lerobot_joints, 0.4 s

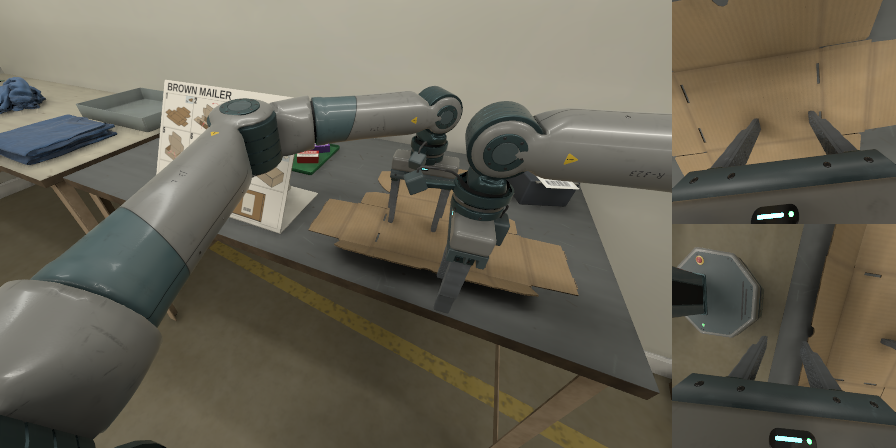R joints 104 23 -92 115 -75 87 2, 481 -36 51, -2 1 -100, 100 0 -2, 62. L joints 96 14 -92 73 -84 91 -121, 695 43 15, 1 0 -100, -1 100 0, 90. Torso joints 501. Base. Head 20 39. Camera 132 30 438, 73 27 -63, 35 -94 0
{"right_j1.pos": 104.3, "right_j2.pos": 22.7, "right_j3.pos": -91.8, "right_j4.pos": 115.4, "right_j5.pos": -75.4, "right_j6.pos": 87.4, "right_j7.pos": 1.9, "right_grip.pos": 48, "left_j1.pos": 96.2, "left_j2.pos": 14.5, "left_j3.pos": -91.7, "left_j4.pos": 73.3, "left_j5.pos": -84.5, "left_j6.pos": 91.4, "left_j7.pos": -120.8, "left_grip.pos": 70, "t1.pos": 501.2, "forward.pos": 0.0, "left.pos": 0.0, "turn_left.pos": 0.0, "pan.pos": 20.5, "tilt.pos": 39.0}

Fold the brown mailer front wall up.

{"right_j1.pos": 106.6, "right_j2.pos": 22.2, "right_j3.pos": -92.1, "right_j4.pos": 109.9, "right_j5.pos": -81.2, "right_j6.pos": 88.1, "right_j7.pos": -2.9, "right_grip.pos": 50, "left_j1.pos": 95.4, "left_j2.pos": 14.5, "left_j3.pos": -91.9, "left_j4.pos": 73.1, "left_j5.pos": -84.7, "left_j6.pos": 90.8, "left_j7.pos": -121.2, "left_grip.pos": 70, "t1.pos": 500.2, "forward.pos": 0.1, "left.pos": 0.0, "turn_left.pos": 0.0, "pan.pos": 20.4, "tilt.pos": 39.0}
